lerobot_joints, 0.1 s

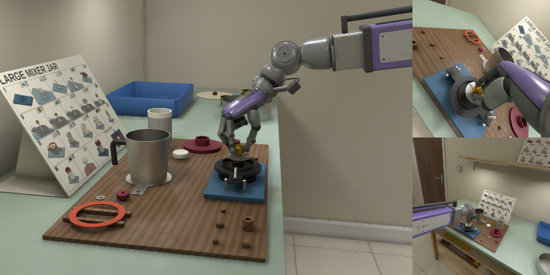R joints 6 80 43 22 -49 -36, 657 4 99, -2 2 -100, 94 35 -1, 18, tips 16 30 122, 24 64 123, 6 63 122, -8 28 65, -17 31 56. Torso joints 694. Base. Camera 601 928 406, 14 -94 -30, -99 -15 2
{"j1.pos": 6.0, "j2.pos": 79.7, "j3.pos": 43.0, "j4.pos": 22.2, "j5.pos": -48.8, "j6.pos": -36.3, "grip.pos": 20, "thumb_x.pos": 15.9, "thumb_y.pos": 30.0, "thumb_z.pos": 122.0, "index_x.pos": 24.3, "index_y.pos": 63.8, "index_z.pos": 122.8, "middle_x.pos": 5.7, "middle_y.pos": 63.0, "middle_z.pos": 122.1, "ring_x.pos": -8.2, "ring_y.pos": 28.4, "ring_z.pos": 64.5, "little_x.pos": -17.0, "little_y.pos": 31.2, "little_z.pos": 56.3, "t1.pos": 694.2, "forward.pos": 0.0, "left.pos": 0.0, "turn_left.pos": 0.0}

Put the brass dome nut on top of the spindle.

{"j1.pos": 0.8, "j2.pos": 79.2, "j3.pos": 24.9, "j4.pos": -1.3, "j5.pos": -42.5, "j6.pos": 3.7, "grip.pos": 4, "thumb_x.pos": 18.7, "thumb_y.pos": 47.5, "thumb_z.pos": 115.9, "index_x.pos": 22.3, "index_y.pos": 53.1, "index_z.pos": 120.0, "middle_x.pos": 5.5, "middle_y.pos": 55.8, "middle_z.pos": 119.3, "ring_x.pos": -8.4, "ring_y.pos": 28.4, "ring_z.pos": 63.4, "little_x.pos": -16.4, "little_y.pos": 31.3, "little_z.pos": 57.1, "t1.pos": 694.1, "forward.pos": -0.1, "left.pos": 0.1, "turn_left.pos": 0.0}
